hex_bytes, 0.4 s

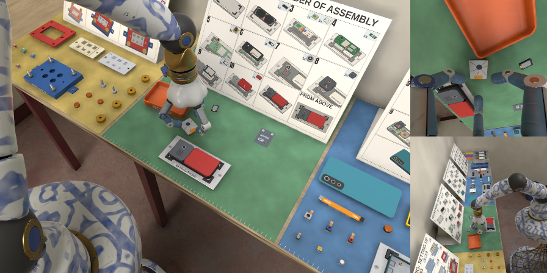R -41 619 490, 7 99 -10, 99 -6 11, 48, tips 0 -32 133, 27 16 133, -28 16 133. Base. Camera 647, -1 81 59, 100 1 0

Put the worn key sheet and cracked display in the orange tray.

80A7FB842800800800AA2800800800800800800800800800800800800
